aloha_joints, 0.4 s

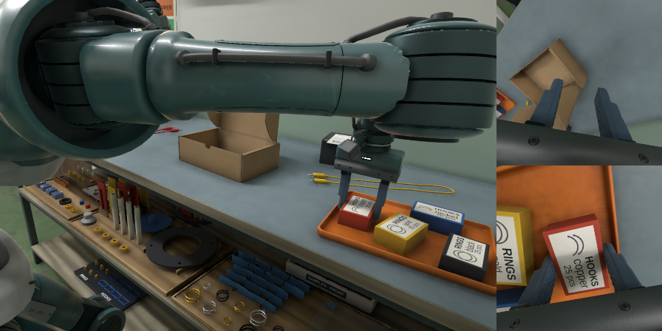R joints 97 68 -106 96 -88 80 -160, 456 -388 31, 0 1 -100, -14 99 1, 55. L joints 119 53 -98 82 123 -96 -16, 486 263 271, 1 -34 -94, 76 61 -21, 40. Torso joints 320. Base. Camera -111 -560 307, 73 59 -34, 64 -77 4
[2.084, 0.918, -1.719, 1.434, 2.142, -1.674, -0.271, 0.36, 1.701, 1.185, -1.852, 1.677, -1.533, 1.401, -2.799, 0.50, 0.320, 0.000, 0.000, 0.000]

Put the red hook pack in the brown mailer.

[2.083, 0.919, -1.719, 1.435, 2.142, -1.673, -0.271, 0.36, 1.734, 1.189, -1.845, 1.688, -1.520, 1.435, -2.794, 0.40, 0.321, 0.000, 0.000, 0.000]
